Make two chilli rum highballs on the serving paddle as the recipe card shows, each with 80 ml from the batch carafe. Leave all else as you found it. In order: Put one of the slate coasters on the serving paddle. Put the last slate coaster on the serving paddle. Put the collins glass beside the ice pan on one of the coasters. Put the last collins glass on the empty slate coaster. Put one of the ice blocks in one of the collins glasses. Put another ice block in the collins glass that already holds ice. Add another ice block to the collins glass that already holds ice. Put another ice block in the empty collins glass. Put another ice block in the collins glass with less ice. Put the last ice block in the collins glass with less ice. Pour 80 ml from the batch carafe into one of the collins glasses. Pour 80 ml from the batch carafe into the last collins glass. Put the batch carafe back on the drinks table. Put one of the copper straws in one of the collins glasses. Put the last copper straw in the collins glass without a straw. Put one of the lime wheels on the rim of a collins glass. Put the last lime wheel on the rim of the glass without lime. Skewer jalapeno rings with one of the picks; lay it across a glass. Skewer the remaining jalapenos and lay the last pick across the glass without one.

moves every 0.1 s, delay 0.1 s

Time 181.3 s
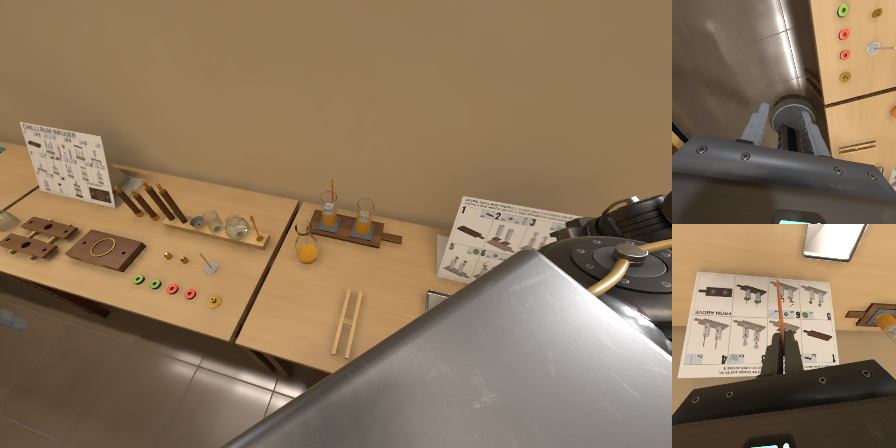C551 R632632337497594534400500490005e650528267 L361612273500600500569500572042e355525216 E470551

R454489532500490500500
R454489532500491500500
R454489533500490500500
R455489533500490500500
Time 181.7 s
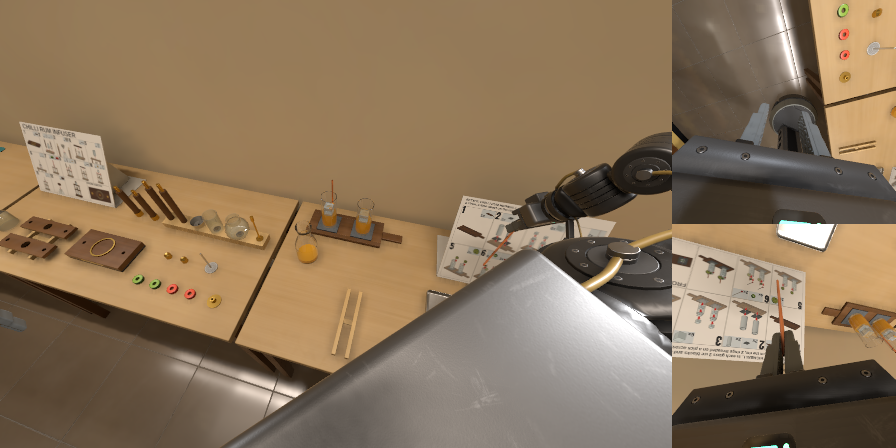C551 R613627350492594533403500476005e648530283 L361612273500600500569500572042e355525216 E470551

R455490532500490500500
R454490531500491500500
R454489532500491500500
R453489532501490500500
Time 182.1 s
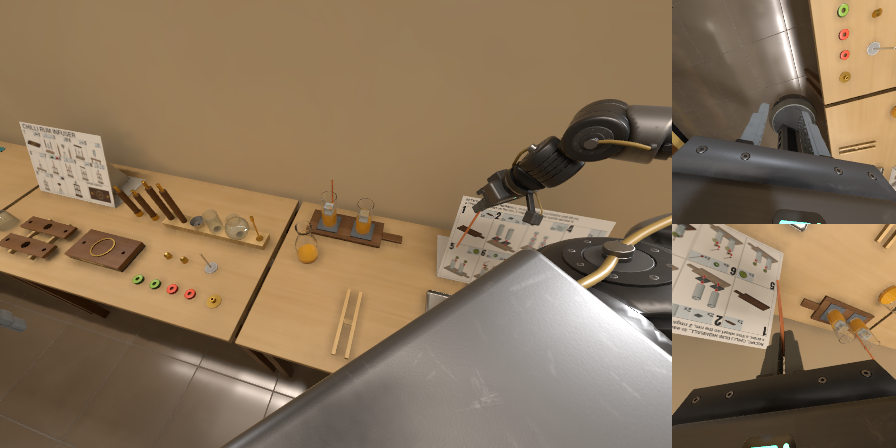C551 R593623363488594531407500463005e643538301 L361612273500600500569500572042e355525216 E470551

R454489532501490500500
R454490532500490500500
R453490532500490500500
R452491533500490500500e463517545
